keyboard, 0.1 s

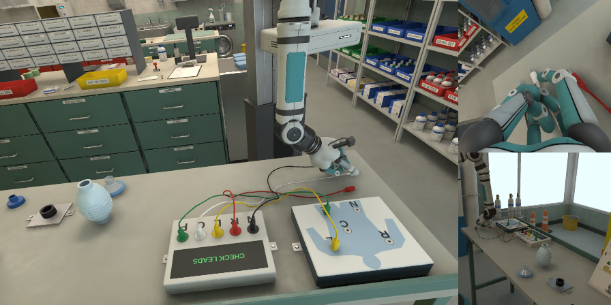R 328 506 638, 76 64 6, -64 77 -4, 23, tips 0 32 90, 19 -6 147, -3 -11 125, 8 -14 107, -19 -6 146. Base. Camera 1381, -5 54 84, 100 10 0

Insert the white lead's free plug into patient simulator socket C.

> d5 f7 w1 z6
